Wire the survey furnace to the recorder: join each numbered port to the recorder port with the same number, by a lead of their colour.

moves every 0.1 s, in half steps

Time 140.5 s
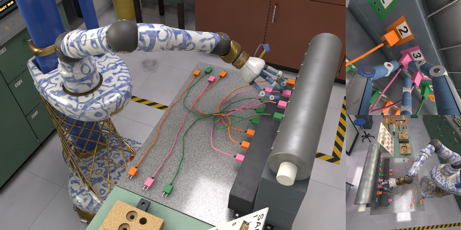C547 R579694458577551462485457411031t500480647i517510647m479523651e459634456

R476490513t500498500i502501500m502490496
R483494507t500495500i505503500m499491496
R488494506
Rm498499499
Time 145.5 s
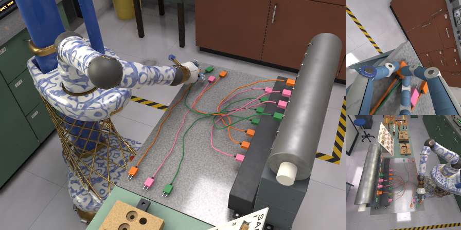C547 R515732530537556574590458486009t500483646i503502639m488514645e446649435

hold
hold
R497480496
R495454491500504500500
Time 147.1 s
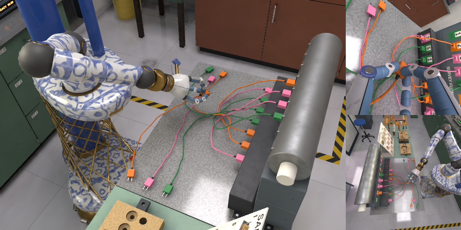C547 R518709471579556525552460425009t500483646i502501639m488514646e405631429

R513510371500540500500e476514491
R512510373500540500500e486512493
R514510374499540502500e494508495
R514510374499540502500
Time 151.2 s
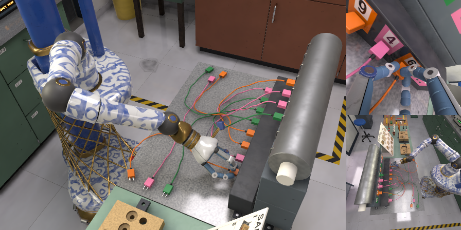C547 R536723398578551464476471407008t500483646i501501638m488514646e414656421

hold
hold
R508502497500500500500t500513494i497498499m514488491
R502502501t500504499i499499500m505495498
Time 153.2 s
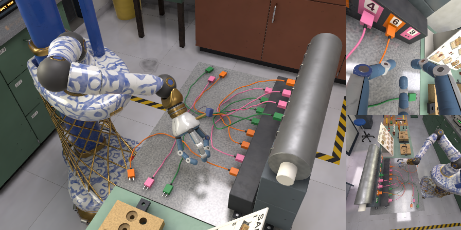C547 R510714405538563432430472434034t500475646i522512647m478513646e415641426

R443496508503556512500
R439496511499558511500
R433496514496558509500e545498513
R428496516494558508500e540504510
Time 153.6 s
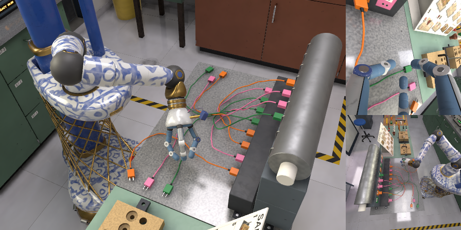C547 R496714407505564423412467467034t500475646i522512647m478513646e424639429

R423498516493556510500e538498514
R423502516493556510500e542484524
R434514508494550508500e542480529
R447526499495542506500e541486526
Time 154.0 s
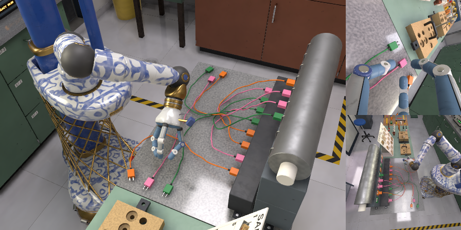C547 R480716410473560424408461502034t500475646i522512647m478513646e431636433

R467536491497530505500e535498519
R484538488499516502500
R495526491
R497508496502502501500
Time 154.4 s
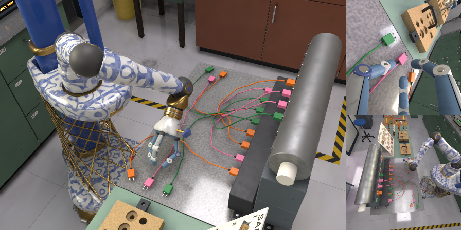C547 R477722408465559427409460512034t500475646i522512647m478513646e436637435

hold
hold
R491512482494504504500
R479524465486508506500
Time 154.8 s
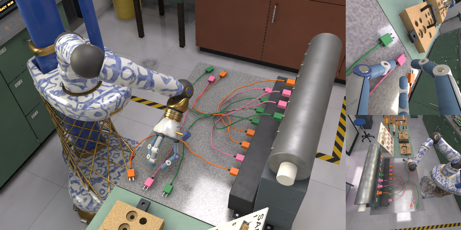C547 R475723405462556427410458515034t500475646i522512647m478513646e436638435

R473532458485508508500
R474532461488508507500
R483532472492506503500
R490528484496502500500
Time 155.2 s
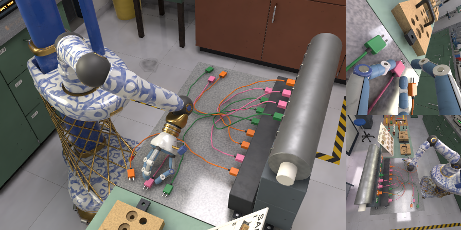C547 R471730398456549425413456523034t500475646i522512647m478513646e439645433

R495516493
hold
Rt500499501
Rt500501501i498499500m501498501
Rt500506501i493496500m506495501
Rt500510500i490494500m509493500
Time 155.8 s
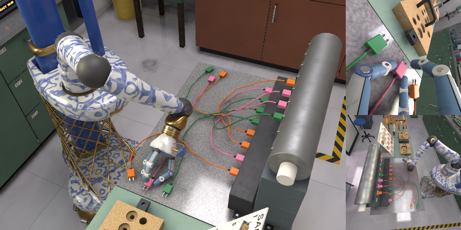C547 R470731398456548424413457523029t500478646i520511647m480512647e439646433

Rt500506498i492495497m507495497
Rt500510494i487492492m514491491
Rt500508495i492496494m511491492
Rt500509497i496498498m508491496
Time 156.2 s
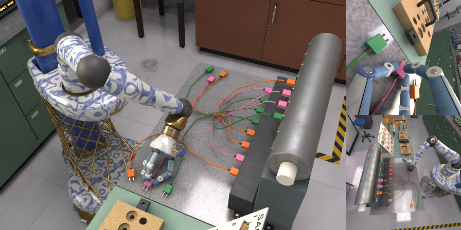C547 R470731398456548424413456523014t500481646i507504641m487513645e439646433

Rm504489497
hold
hold
hold
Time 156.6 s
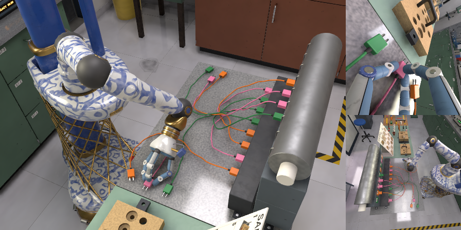C547 R470731398456548424413456523014t500481647i507504642m486512646e439646433

R502478505
R505452509500496500500e487468505
R506422514500482500500e468436511
R508406515501468498500m505488496e454414522
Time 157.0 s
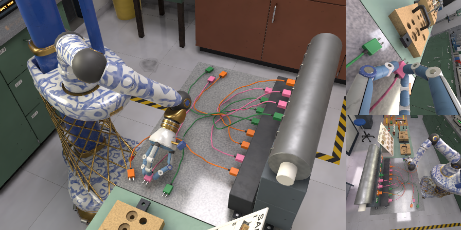C547 R471722399461549422412457518014t500481647i507504642m485512646e436639434

R523414511501456498500e449416527
R539438501501450498500e456436523
R557466492499448497500e465460512
R568488484500448496500t500511495i498499499m509488494
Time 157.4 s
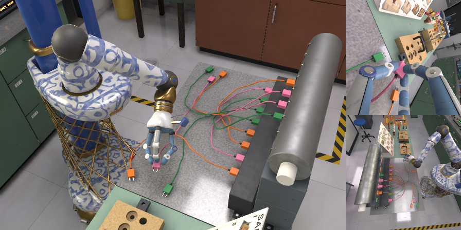C547 R480708400490549413410458487015t500481647i507504642m484511647e426625438

R575504478502446496500t500512494i496498498m511486493
R573510477502446496500t500514493i494497496m513485491
R569512480500446496500t500515493i493496496m515484490
R565514480500446496500t500517492i494496496m517482488e464514478
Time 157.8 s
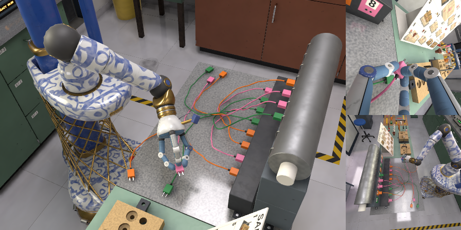C547 R496709395524549416421460454010t500482646i501501639m485512646e422624437

R560514482502446496500t500517491i495497497m517481487e458518476
R554514484502444496500
R550514488500444496500
R545516490500444496500
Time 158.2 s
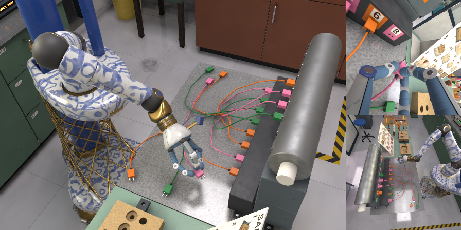C547 R509712393555549432444461427009t500482646i500501638m485512646e414628432

R544520488503446495500
R542524487502450496500
R538534485502460496500
R532540484502470496500
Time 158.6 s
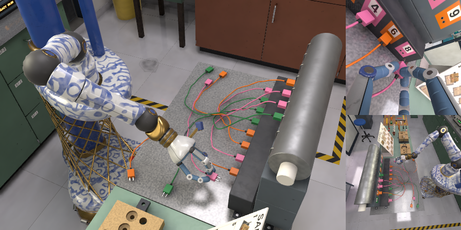C547 R518717391575548455471462412009t500482646i500501638m485512646e407638426

R527536484501482498500m517480487
R522526486501492498500
R512514493501496498500t500514493i498499499m513481489
R504504497t500512495i501501501m510483492
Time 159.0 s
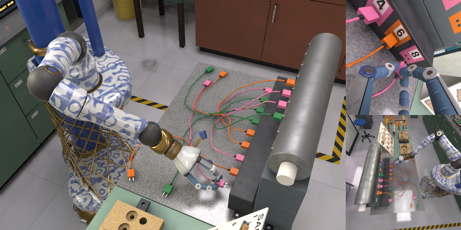C547 R523723389580547462479463410009t500482646i500501638m485511646e407646423

hold
hold
Rt500511495i504502503m507487495
R504500497498500504500t500509496i506503504m506489496
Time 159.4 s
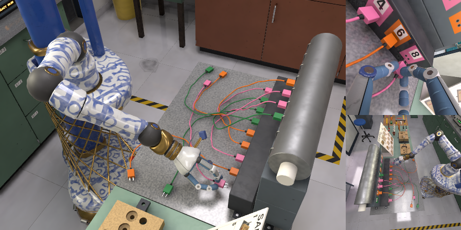C547 R523723389580547462479463410011t500481647i502502640m484511647e407647423

R506500496498498508500i505502503
R508500497500498509500i503501501
R506500496499500506500m507489495
R511500496498500504500
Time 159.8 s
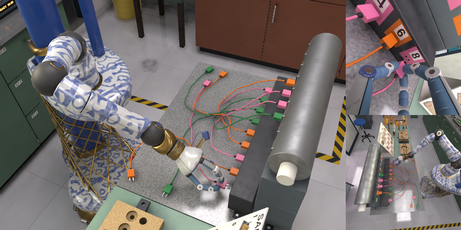C547 R524723388578551462482461410015t500482647i506504642m483511647e411643424

R514500494
R514500494
R512500494
R509500495
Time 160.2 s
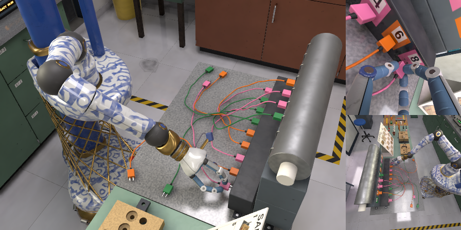C547 R527723387577551462482461410015t500481647i507504642m483511647e414643425

R509500495t500510495i499499499m508488494
R509500495t500512495i497498498m510487493
R507500495t500513494i495497497m512486492
Rt500515493i494497496m514485491
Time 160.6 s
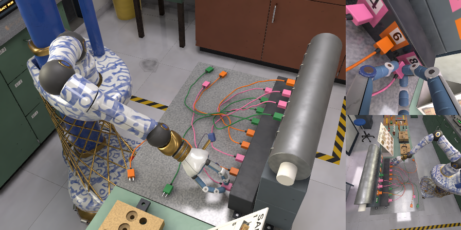C547 R528723386577551462482461410012t500481647i504502641m484510646e416643425

Rt500517492i494497496m516484489
Rt500518491i494497496m518482488
hold
Rm517482488
hold
R506500496
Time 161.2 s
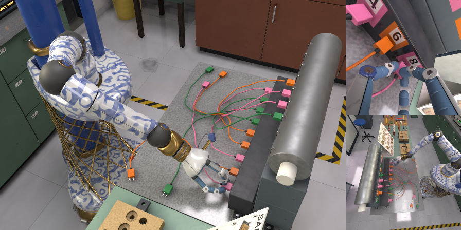C547 R528723386577551462482461410009t500482646i500500638m484511646e416643425

R510500494
R512502493
R514502494
R514502494500500500500
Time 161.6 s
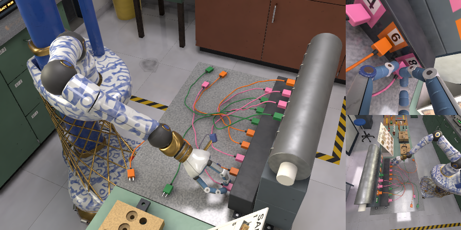C547 R530723386577551462482461410009t500482646i500500638m484511646e417644425

R512500493
R512500493
R512500493
hold
R512502493m521487487
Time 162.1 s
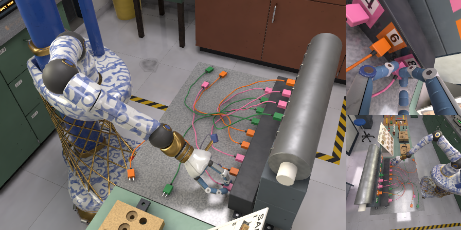C547 R530723385577552463482461410009t500482646i499499637m484510646e418643426

hold
hold
R508502497t500510496i499499499m512492494
R503500499t500501500i500499500m501499500
R503500499t500499500i501500500m499499500
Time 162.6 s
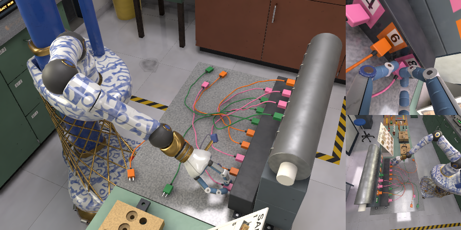C547 R530723385577552463482461410011t500481647i500500637m484512647e418643425

R501500498t500498500m498499500
Rt500498500i502502501m498500500
R497502501t500497500i503502501m498500500
R496502503t500494500i512507505m495502500
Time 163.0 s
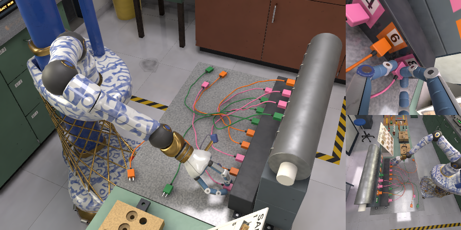C547 R530723385577551462482461410015t500478647i502501638m481512647e417644425

R494498504t500495500i515509507m495501500
R480492510t500498500i515509507
R465486518500498500500i511506505m499499500
R446468534500488500500i507504502
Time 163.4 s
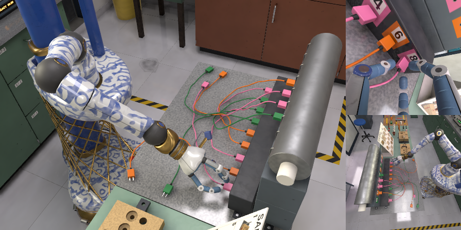C547 R525721388578551463483461410033t500474647i518511646m477513647e413642425

R440454556499476502500
R455464589499466502500i502502501
R480482621499460502500
R494492637499458502500i501501501
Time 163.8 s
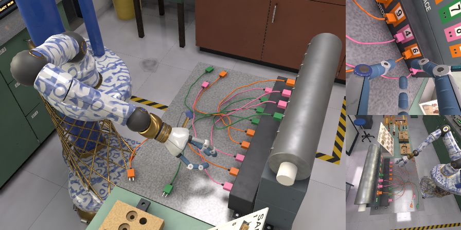C547 R517715409583552482506459409035t500474647i521513647m478513647e399636427

R498496639499458502500
R500498640499458502500
R500498640499458502500
R499496641498456504500
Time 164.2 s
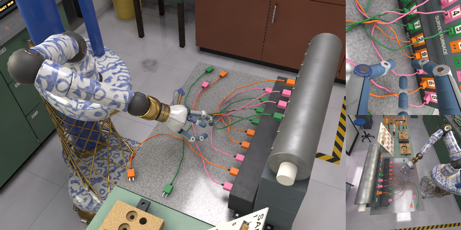C547 R517714439584553506532458415035t500474647i522513647m478512647e397635427

R500496640498458504500
R499498641499458502500
R500498640499458502500
R500498640499458502500
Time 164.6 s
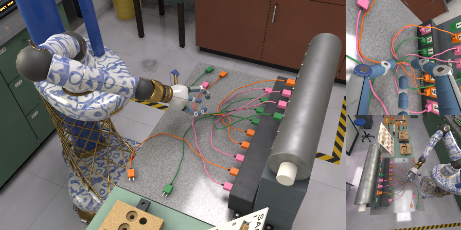C547 R517714469578555529556458429035t500474647i522513647m478512647e403633428

R500496640498458504500
R500496638500458504500
R500496640499458502500
R500498638499458502500
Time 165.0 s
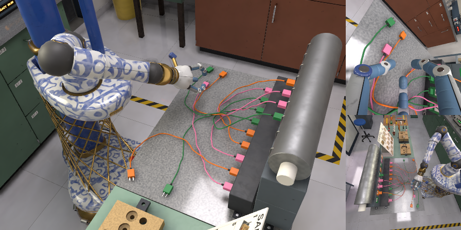C547 R517713499565557550576458449035t500474647i522513647m478512647e417632431

R501500631499460502500
R505512614499464502500
R508528590499470502500
R510538554499480502500
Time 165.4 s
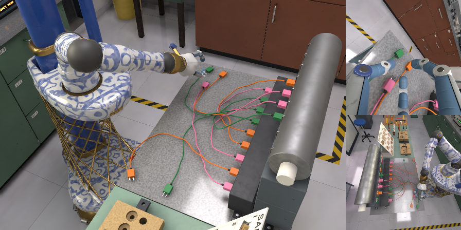C547 R518717522550559564586459470035t500474647i522513647m478512647e435634436

R509538527499488502500
R505526509
hold
R500500500
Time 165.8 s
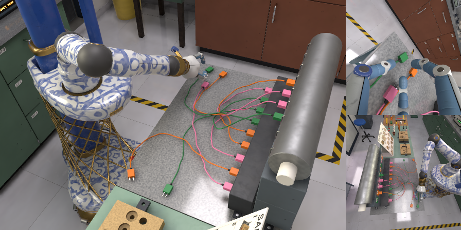C547 R519722524548559565587460473035t500474647i522513647m478512647e440639437

hold
R502500501
R512506512503502499500
R524514525
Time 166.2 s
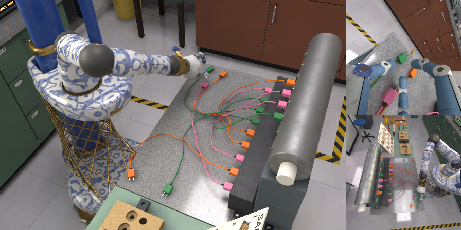C547 R520723526548558565587460472035t500474647i522513647m478512647e442640437

R533520533504502497500
R534522536504504497500
R530526534
R523526526501502498500
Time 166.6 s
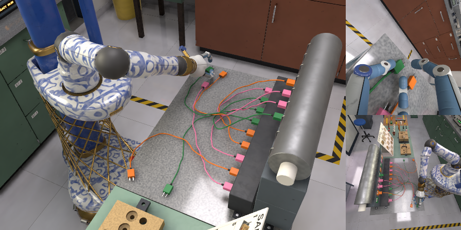C547 R527728533550556566586459470035t500474647i522513647m478512647e451645441

R515524516
R509520509
R504512506
hold
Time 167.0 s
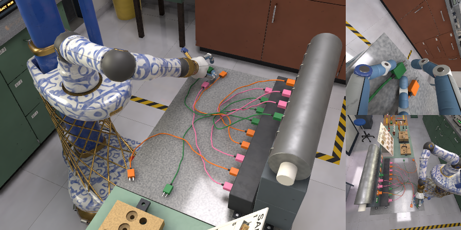C547 R529731535551556566586459469034t500476646i522513647m479513646e455649443

Rt500501500i497498499m502498500
Rt500507501i492495500m506495501
Ri494496499m505496500
Rt500506498i491495496m508495496
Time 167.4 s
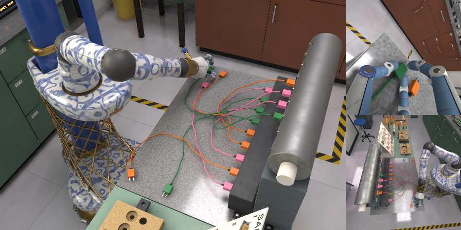C547 R529731535550556566586459469023t500481647i516509646m482512648e455649443

Rt500510494i486492491m515490490
Rt500512493i486492491m517488489
Rt500506496i497498498m506491495
Rt500504498i505502503m501490498
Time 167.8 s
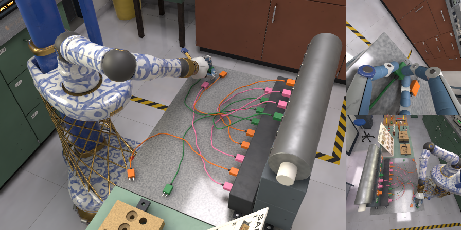C547 R529731535551556566586459469013t500481645i505503639m487513645e455649443

Rt500506497i504502503m502488497
Rt500505498i504502502m501491498
Ri501501501
R498496499
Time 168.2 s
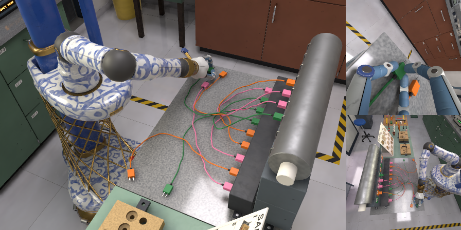C547 R529731535551556566586459469017t500480645i509505642m484511646e455649443

R495476496500502500500m504492497
R493450492500504500500
R490416489501516498500
R491394482504530497500
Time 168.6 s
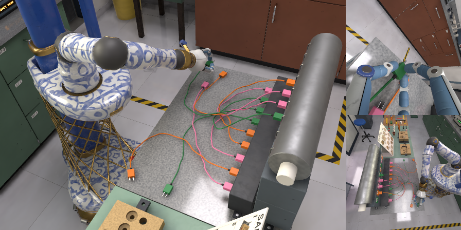C547 R527718533556555561582458462018t500480645i509505643m483511646e450639444

R505400471508540493500i499499499m506492496
R525420461512546484500t500508497i497498498m508490495e464464501
R546444455516548476500t500510496i495497497m510489494e488510483
R555462451517548473500t500511495i494497497m512488493e510538478
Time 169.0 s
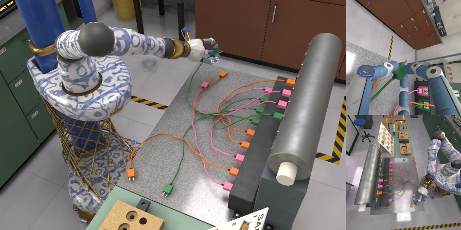C547 R534702524580542543560455434014t500481645i506503640m484511645e443628445

R569472444518550477500t500513494i494497496m513487491e527540491
R583474438514552485500t500514493i494497496m514485490e537528511
R599474432509554495500
R611476427507554508500t500515493i496497498m515483490
